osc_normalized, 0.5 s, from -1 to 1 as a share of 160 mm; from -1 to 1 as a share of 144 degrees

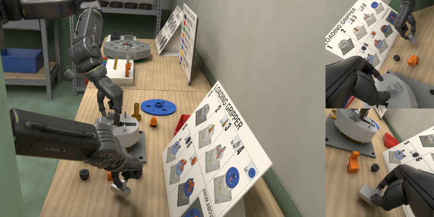R 521 -247 914, -4 7 -100, 63 77 3, 3, tips 13 29 104, 13 51 105, 5 38 53, -9 36 47, -18 35 43. L 472 -33 999, 0 0 -100, -87 50 0, 15, tips 13 -20 104, 13 -58 105, 5 -37 63, -8 -34 56, -18 -33 50. Base. Camera 538 -916 1447, 10 90 -43, 99 -7 7

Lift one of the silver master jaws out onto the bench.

[-0.002, -0.002, -0.065, -0.001, -0.001, -0.002, 0.87, -0.008, -0.073, 0.020, -0.013, 0.079, 0.025, 0.000, 0.000, 0.000, 0.000, 0.000, 0.000, 0.000, 0.000, 0.000, 0.000, 0.000, 0.000, 0.000, 0.000, 0.000, 0.63, 0.000, 0.000, 0.000, 0.000, 0.000, 0.000, 0.000, 0.000, 0.000, 0.000, 0.000, 0.000, 0.000, 0.000, 0.000, 0.000, 0.000, 0.000]
